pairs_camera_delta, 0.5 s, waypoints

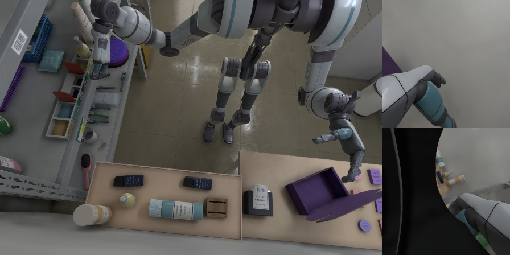R -429 -266 997, -58 41 70, 19 91 -37, 65, tips 21 15 153, 29 101 155, 6 101 155. L 455 98 706, -80 47 -39, -57 -79 23, 119, tips 21 13 152, 30 -130 154, 6 -130 154. Base. Camera 1045, 6 -36 -93

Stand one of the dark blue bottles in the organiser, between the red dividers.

R: position x=+35 y=+189 z=-27 rotation rx=+0.6 ry=+20.2 rz=-4.7 grip=+1 thumb thumb_x=+0 thumb_y=+0 thumb_z=+0 index index_x=+0 index_y=+0 index_z=+0 middle middle_x=+0 middle_y=+0 middle_z=+0 | L: position x=+0 y=+0 z=+0 rotation rx=+0.0 ry=+0.0 rz=+0.1 | base forward=+0 left=+0 turn_left=+0.0
